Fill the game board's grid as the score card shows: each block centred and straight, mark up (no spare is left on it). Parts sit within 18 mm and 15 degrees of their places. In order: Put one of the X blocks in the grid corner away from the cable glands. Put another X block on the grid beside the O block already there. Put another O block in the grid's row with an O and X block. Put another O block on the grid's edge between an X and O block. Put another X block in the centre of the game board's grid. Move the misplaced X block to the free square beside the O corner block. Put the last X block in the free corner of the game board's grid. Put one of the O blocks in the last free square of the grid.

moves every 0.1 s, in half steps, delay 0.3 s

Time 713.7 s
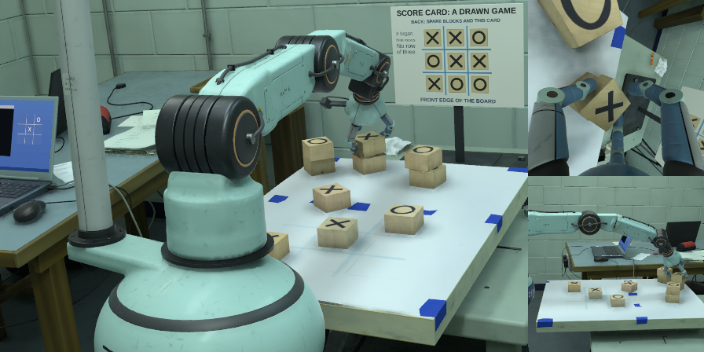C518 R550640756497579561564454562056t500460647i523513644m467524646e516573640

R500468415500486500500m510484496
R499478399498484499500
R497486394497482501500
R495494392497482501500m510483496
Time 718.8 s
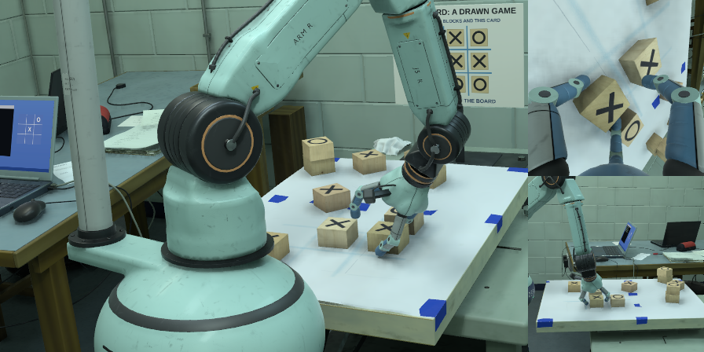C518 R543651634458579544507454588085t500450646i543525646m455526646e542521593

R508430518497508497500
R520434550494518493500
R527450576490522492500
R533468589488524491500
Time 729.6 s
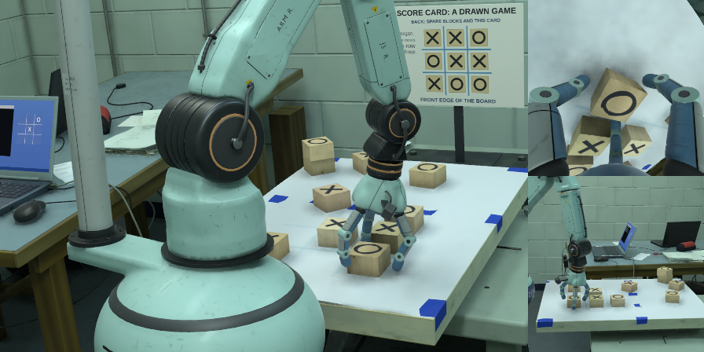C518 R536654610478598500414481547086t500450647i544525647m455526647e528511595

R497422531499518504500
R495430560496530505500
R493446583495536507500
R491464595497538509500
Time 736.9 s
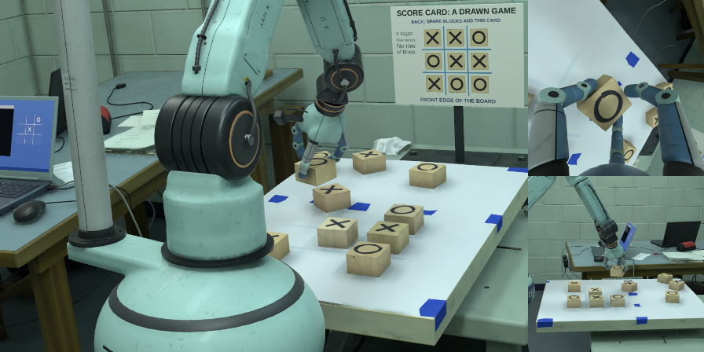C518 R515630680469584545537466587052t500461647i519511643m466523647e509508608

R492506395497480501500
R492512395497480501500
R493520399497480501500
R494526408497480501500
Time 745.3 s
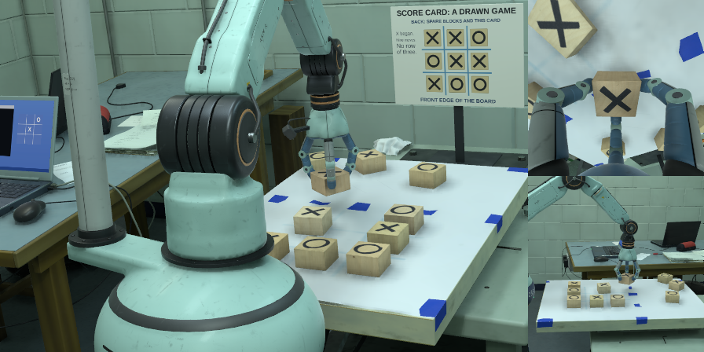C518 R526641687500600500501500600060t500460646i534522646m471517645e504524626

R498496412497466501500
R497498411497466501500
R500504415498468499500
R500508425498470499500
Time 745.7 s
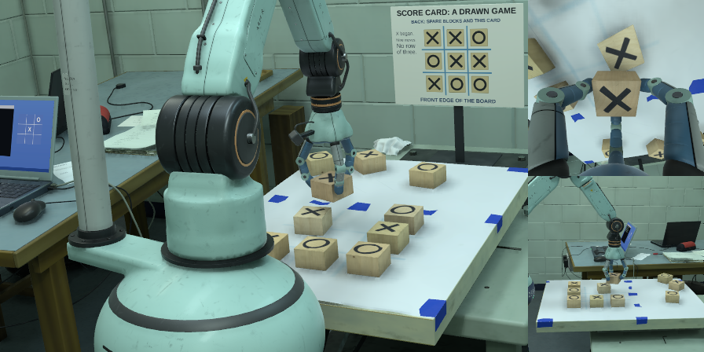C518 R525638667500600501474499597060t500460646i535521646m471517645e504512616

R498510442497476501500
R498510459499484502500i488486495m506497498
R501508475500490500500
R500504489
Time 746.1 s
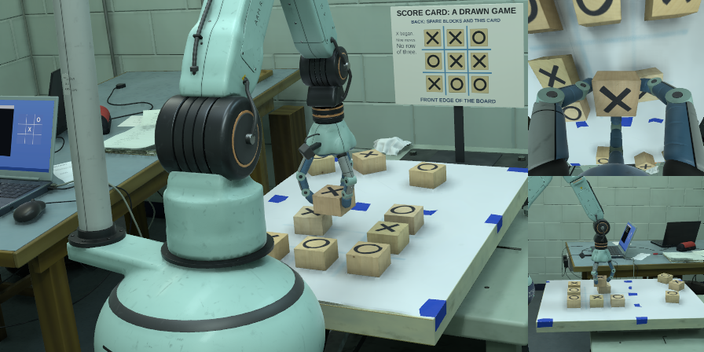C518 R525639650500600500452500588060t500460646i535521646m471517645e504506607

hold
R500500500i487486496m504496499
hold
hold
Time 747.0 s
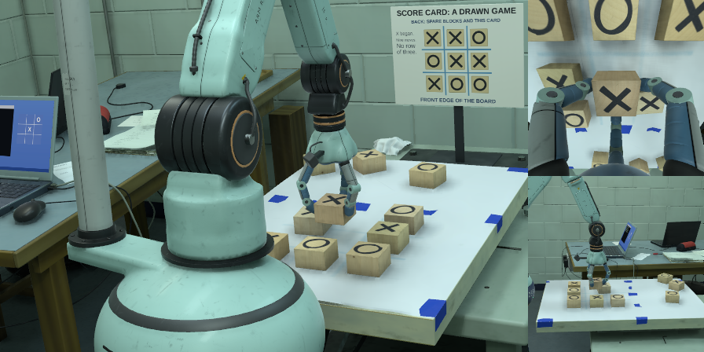C518 R525641645500600500447500585060t500460646i535521646m471517645e505505606

R500534500m504497499
R500524500
R499514497
R498506499
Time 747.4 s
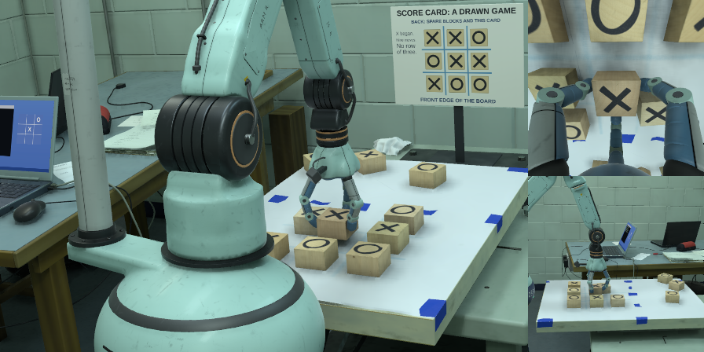C518 R525649645499600500447500585060t500460646i535521646m471517645e508510611

R500502500
Ri487485496m503498499
hold
Rt500509498i490490497m502498499
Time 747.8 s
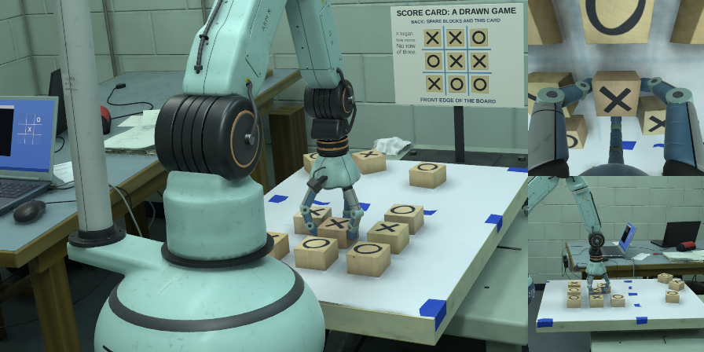C518 R525653645500600500447500585060t500460646i535521646m471517646e509512613

Rt500503499i497496499m501499500
Rt500499500i501500500m499500500
Rt500497500i503501500m497502500
Rt500495500i504502500m496503500
Rt500489500i510505500m487507501
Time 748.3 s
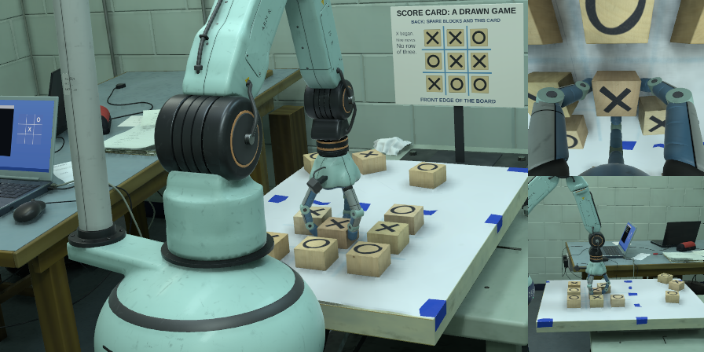C518 R525653645500600500447500585062t500459646i536521646m471517646e509512613

Rt500492500i508504500m488507501
Rt500496500i504502500
Rm496502500
hold
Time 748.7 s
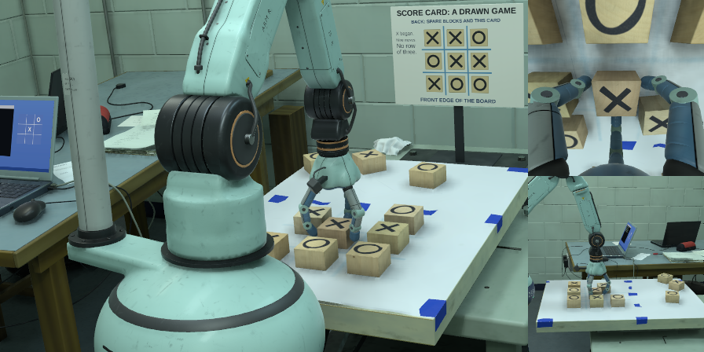C518 R525653645500600500447500585079t500450647i543525647m462522646e509512613

R500498500
R500488500
R500476500500502500500
R497456503498504499500
R492444510496510499500
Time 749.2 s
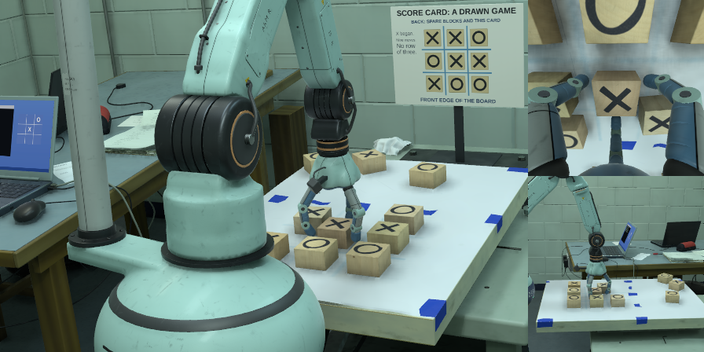C518 R525653645500600500447500585086t500449647i545526646m457525647e509512613

R480454531495520496500
R469468550493530495500
R460482562491534497500
R461494560490534498500
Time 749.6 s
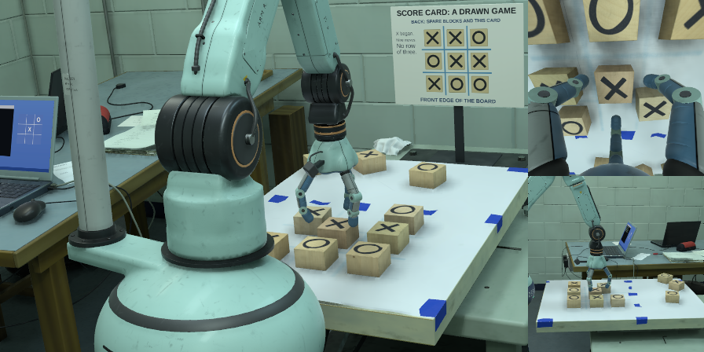C518 R525644645500600499450501587086t500449647i545526646m456525647e506507608

R465500553492530497500
R472506541494524498500
R481508527496516500500
R489508517497510501500
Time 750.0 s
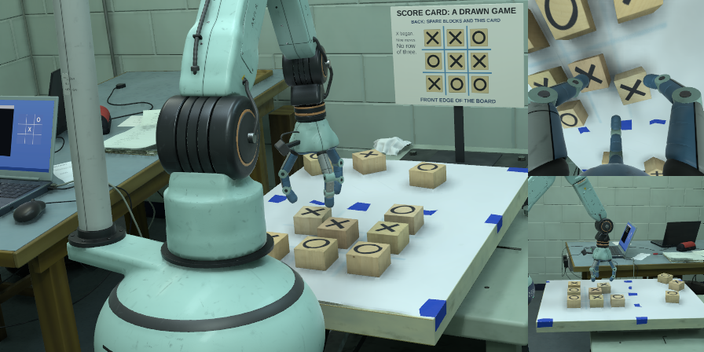C518 R517639657502600492473509596086t500449647i545526646m456525647e499508613

R495504509
hold
hold
hold
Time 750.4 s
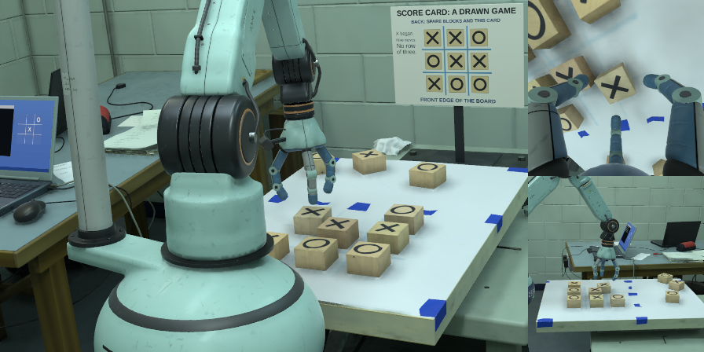C518 R512641664502599487486513598086t500449647i545526646m456525647e497513618

R503512497
R507526494503500499500
R506542496
R501550498
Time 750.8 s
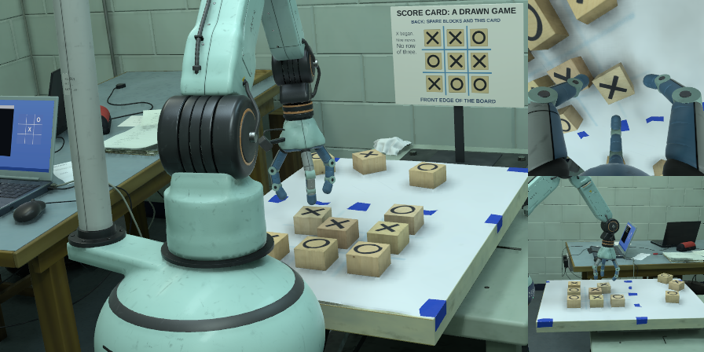C518 R512641664502599488487512598086t500449647i545526646m456525647e497513619

R500544500
R500528500
hold
hold
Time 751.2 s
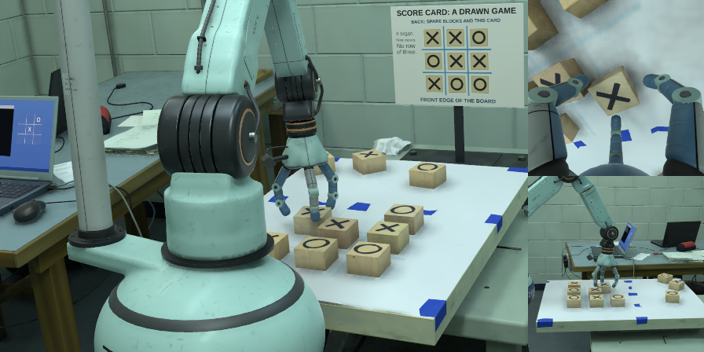C518 R513650663502599488487512598086t500449647i545526646m456525647e499517622

R500500500
hold
Rt500506500i495497500m505497500
Rt500512500i490494500m510494500
Rt500512500i490494500m510494500
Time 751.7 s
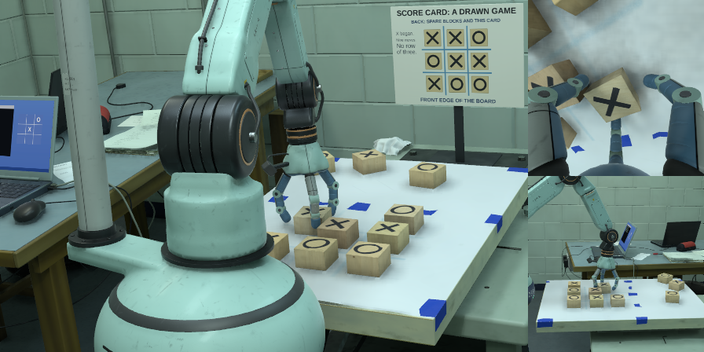C518 R513653664502599489487511598086t500449647i545526646m456525647e500519624

Rt500512500i490494500m510494500
Rt500499500i490494500m499500500
Rt500503499i498499499m504496499
Rt500507498i495497498m510492497
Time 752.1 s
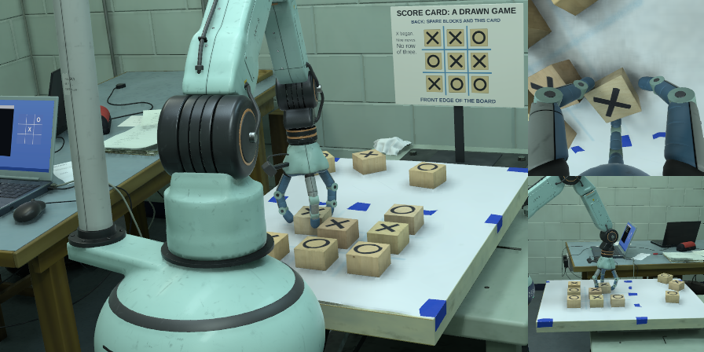C518 R513653664502599489487511598069t500458647i537521647m463521647e500519624

Rt500513497i491495496m515490495
R500498500m515490496
R500488500m513489496
R500472500i492496498
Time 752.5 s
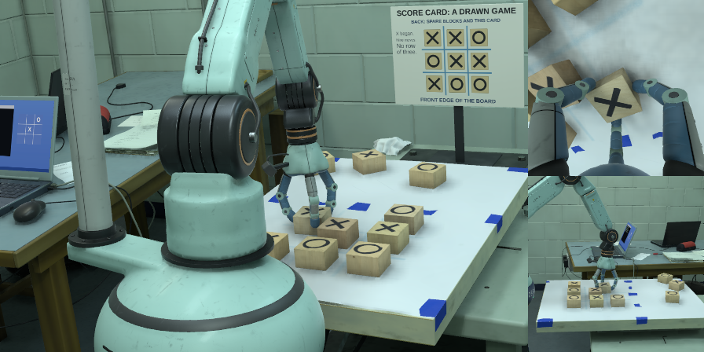C518 R513653664502599489487511598062t500459647i530517646m465522647e499519624

R500450500
R500430500
R508418501
R523418502497504501500
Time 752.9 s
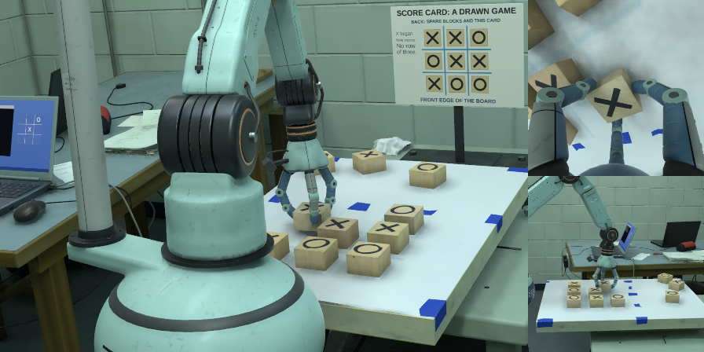C518 R513650664502599489487511598060t500460646i529517645m466522646e499517623

R556460506497508501500m512488497
R582510509498510499500
R580536508498510499500
R564542507500508500500
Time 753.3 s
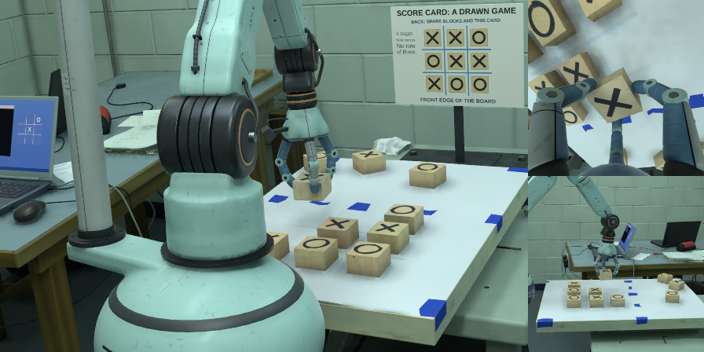C518 R515633664502599489488511599060t500460646i529517645m466522646e498509614

R542532503
R525520501500502500500m513487496
R511510500
hold
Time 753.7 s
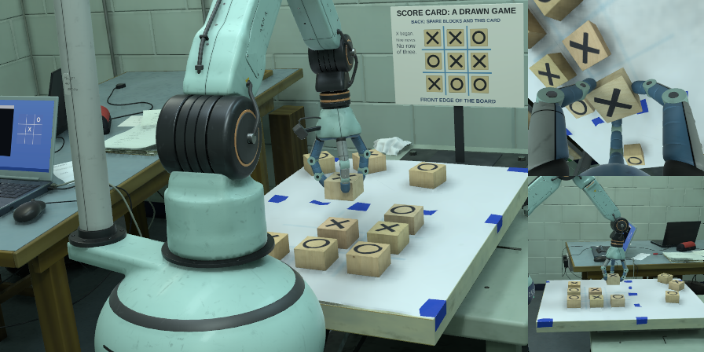C518 R531638665500599488495512599060t500460646i529517645m465522647e507515617

R500500500
hold
hold
R499508502
R501518503500502500500
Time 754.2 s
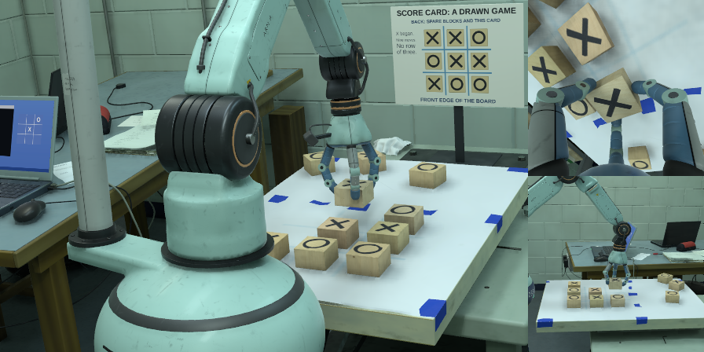C518 R535641665500599488496512599060t500460646i528517645m465521647e509518619

R501530503
R500540500
R500538500
R500532500
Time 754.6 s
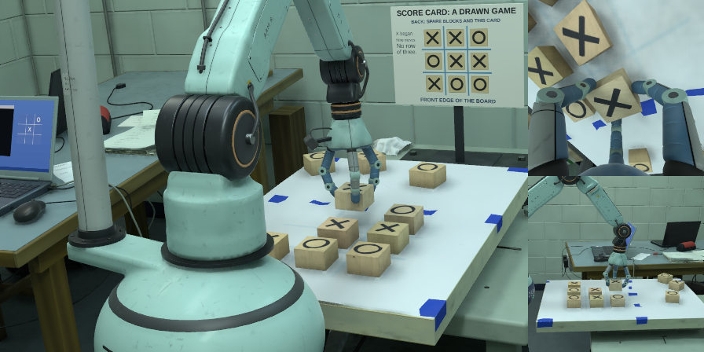C518 R535644666500599487497513599060t500460646i528517645m465521647e510519620

R500522500i493496498m512486496
R500514500
hold
hold
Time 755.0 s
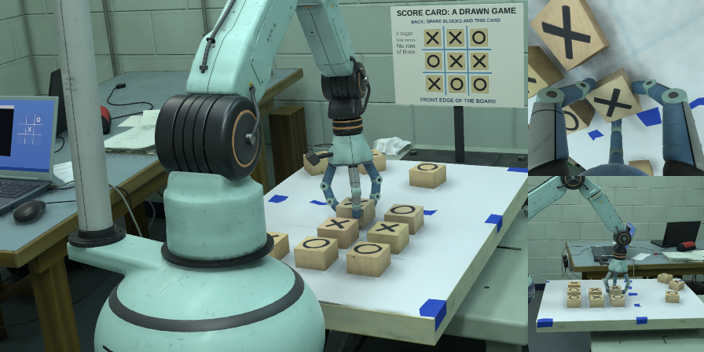C518 R535652666500599487497513599060t500460646i528517645m465521647e511524623

Rt500509498i496497499m510491497
Rt500503500i499499500m503497500
Rt500499500i501501500m499500500
Rt500497500i503502500m497501500
R500502500t500495500i504503500m496502500
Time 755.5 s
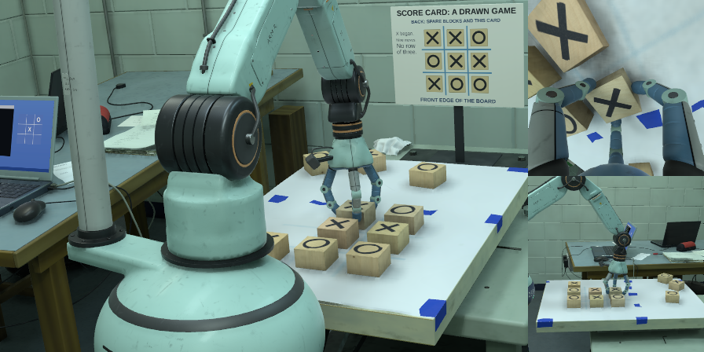C518 R535653666500599488497512599061t500459646i528517645m465521646e511525624

Rt500489500i513507501m490505500
Rt500492500i512507501m493504500
Rt500497500i510505501m496502500
hold
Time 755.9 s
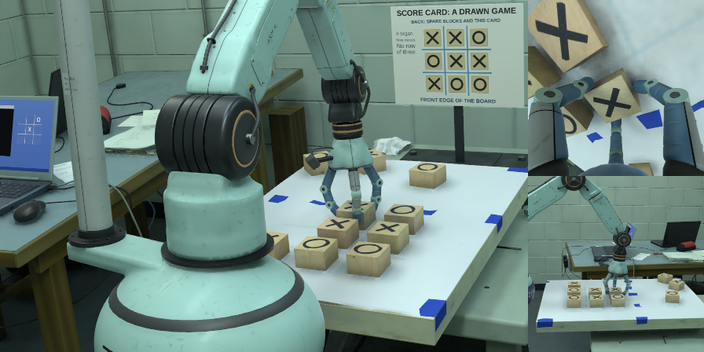C518 R535653666500599488497512599067t500456647i531519645m462522647e511525624

hold
R500498500
R500488500
R500474500500502500500
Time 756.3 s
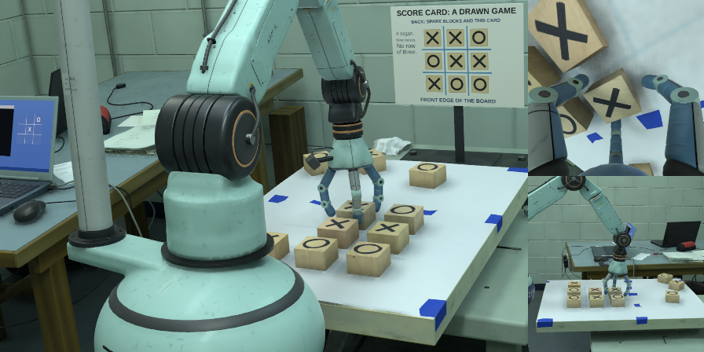C518 R535653666500599488497512599086t500449647i544525647m455526647e512525624

R500452504502504501500
R503438514505506504500
R510446542512514509500
R516464572516522514500
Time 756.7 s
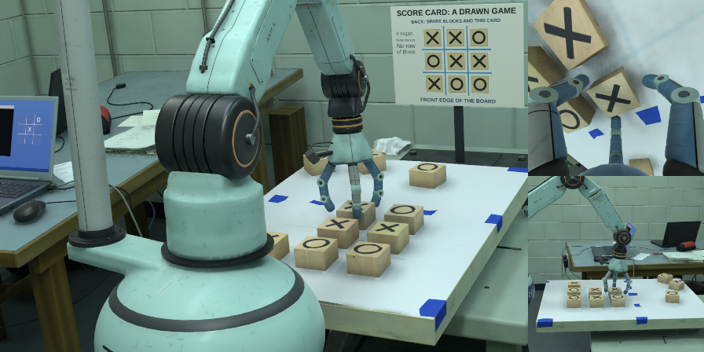C518 R535649666500599488498512599086t500449647i544525647m455526647e511523623

R519478588518526515500
R519486592520526514500
R517492592522526515500
R517496592523526513500
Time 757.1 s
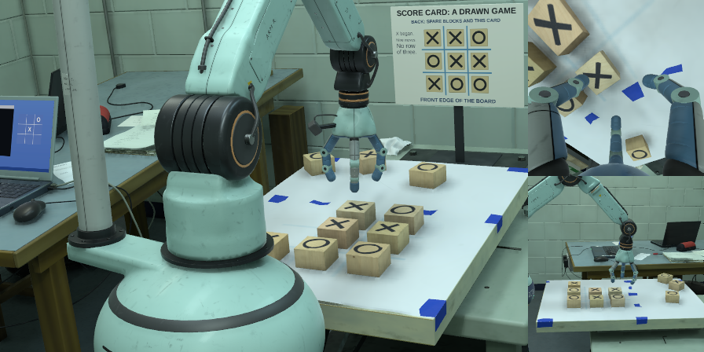C518 R537638678491600498509503600086t500449647i544525647m455526647e512520620

R518500594526526512500
R519502592526526510500
R518504590524526509500
R518504594525526507500
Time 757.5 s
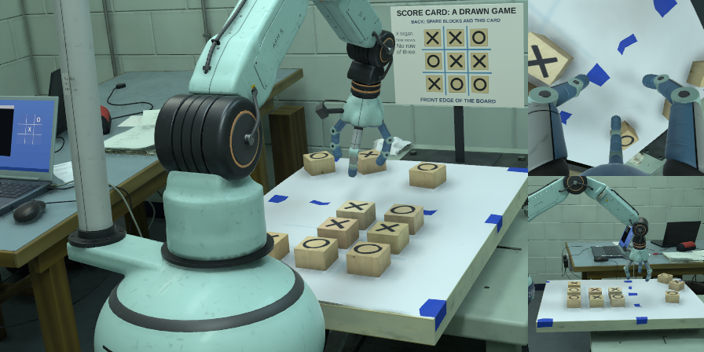C518 R541636698483597516529490595086t500449647i544525647m455526647e516528624

R517504594528526506500
R515502591528528506500
R517502594528528504500
R517504592526526503500
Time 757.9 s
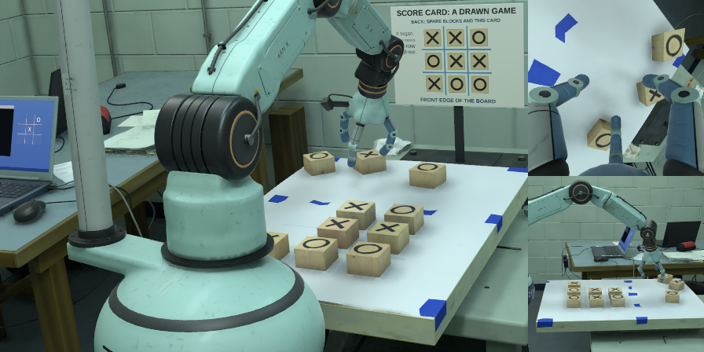C518 R545637719482592536547476585086t500449647i544525647m455526647e519539629

R514504582523522502500
R509502567519520501500
R506502547515514499500
R506502530511510498500
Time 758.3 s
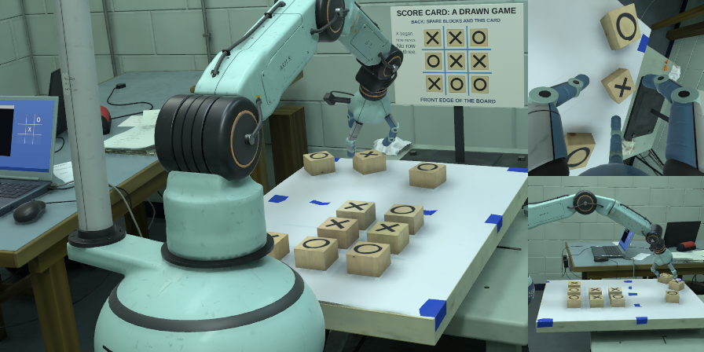C518 R548637739487583555563464568086t500449647i544525647m455526647e519550634

R503500514
hold
R499502502502500501500
hold
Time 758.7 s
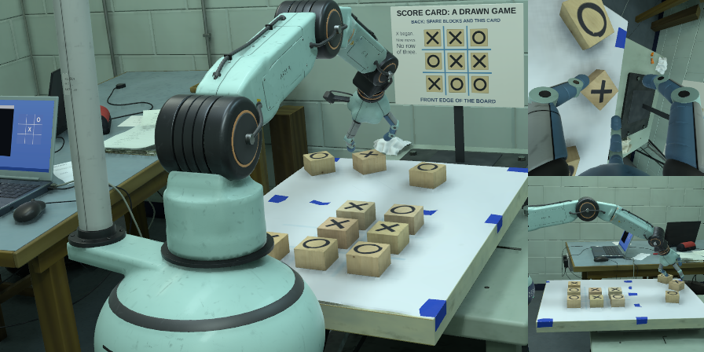C518 R550636749493577563569458559086t500449647i544525647m455526647e518557637

hold
R501502509
R500506517
R499524521500498500500
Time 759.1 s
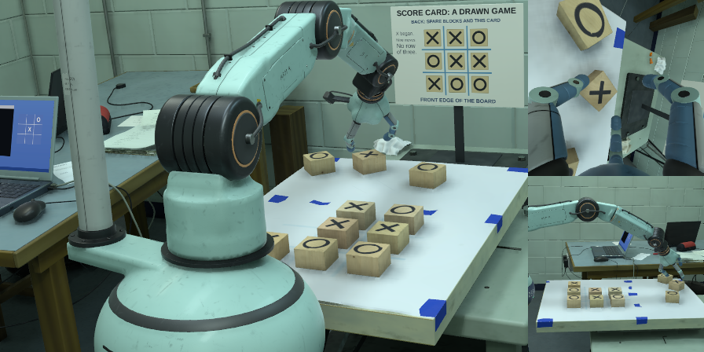C518 R550637749493577564569458558086t500449647i544525647m455526647e518558637

R499542519
R500548511501498498500
R500542504
R499532502
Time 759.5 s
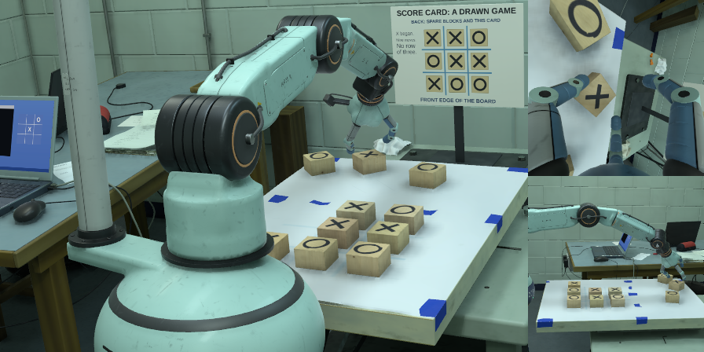C518 R550640753493577564569458559086t500449647i544525647m455526647e518564638

R500520500
R500508500
hold
hold
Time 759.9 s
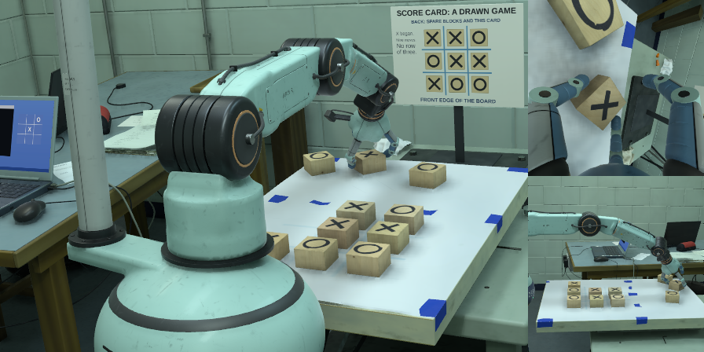C518 R550648754493577564568457559086t500449647i544525647m455526647e518574639

hold
Rt500506500i495497500m505497500
Rt500512500i490494500m510494500
Rt500512500i490494500m510494500
Rt500512500i489494500m510494500
Rt500501500i496498500m501499500
